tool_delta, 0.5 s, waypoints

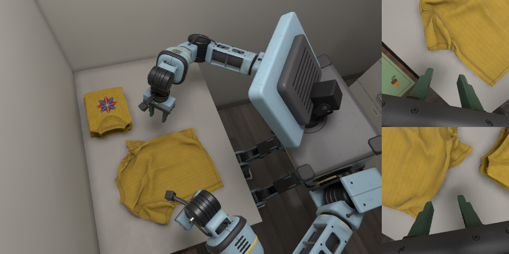R -56 894 491, -7 99 -15, -90 0 44, 45. L 58 878 126, -14 98 10, 62 1 79, 45. Base. Camera 1053, 7 89 45, 100 -8 0

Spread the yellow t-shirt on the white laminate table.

R360413457498490525500 L396623451504490468500 B500500500
